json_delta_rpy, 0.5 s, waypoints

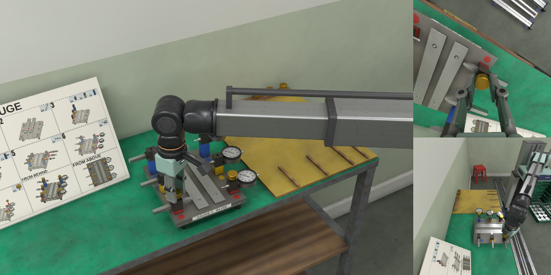R 798 -475 108, 0 0 -100, 85 52 0, 24. Base. Camera 1103 341 926, -35 -72 -60, -89 45 -3

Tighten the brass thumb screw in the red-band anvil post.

{"arm": {"position": {"x": -0.1, "y": 1.0, "z": -1.1}, "rotation": {"roll": 0.0, "pitch": 0.0, "yaw": -78.9}, "grip": 0.00}, "base": {"forward": 0.1, "left": 0.0, "turn_left": 0.0}}
